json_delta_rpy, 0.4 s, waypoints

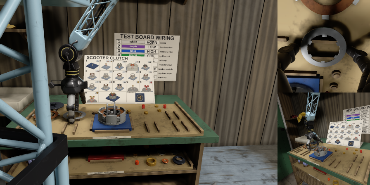R 554 125 34, 1 0 -100, 96 29 1, 107, tips 0 -68 175, 30 125 157, 0 63 178, -30 124 157. Camera -281 -303 405, 95 15 -28, 16 -99 4

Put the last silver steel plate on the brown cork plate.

{"arm": {"position": {"x": 0.9, "y": -0.1, "z": -1.6}, "rotation": {"roll": 0.1, "pitch": -0.3, "yaw": 0.0}, "grip": 0.58, "thumb": {"thumb_x": 0.0, "thumb_y": -0.1, "thumb_z": 1.0}, "index": {"index_x": 0.0, "index_y": -0.8, "index_z": -0.1}, "middle": {"middle_x": 0.0, "middle_y": -7.6, "middle_z": 0.1}, "ring": {"ring_x": 0.0, "ring_y": -0.5, "ring_z": 0.3}}}
